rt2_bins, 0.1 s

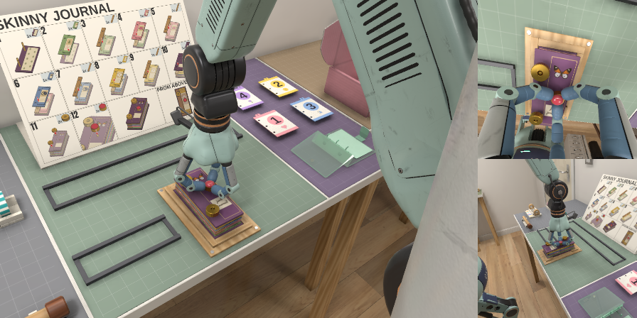R 413 -38 48, 0 0 -100, -34 -94 0, 16, tips 0 -15 132, 14 8 132, -14 8 132. Base. Camera -40 278 582, 59 -50 -64, -59 -80 7

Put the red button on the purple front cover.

0 128 128 127 128 128 128 255 128 128 128 128 128 128 128 128 128 128 128 128
